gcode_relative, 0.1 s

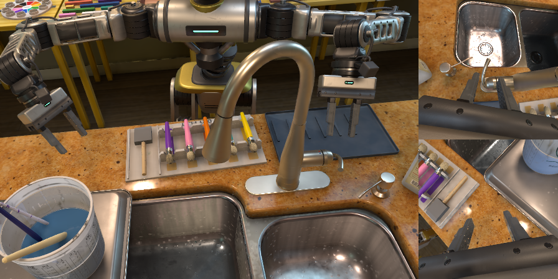R 467 -313 1028, 21 45 -87, 91 -42 0, 60. L 467 331 1083, 59 -4 -80, -5 -100 1, 35. Base. Camera 1045 102 1626, -70 -8 -71, -8 100 -4

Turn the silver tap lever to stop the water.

T2 G91 G1 X-19.7 Y-0.8 Z5.5 A0.0 B-1.0 C-1.3 S35.5
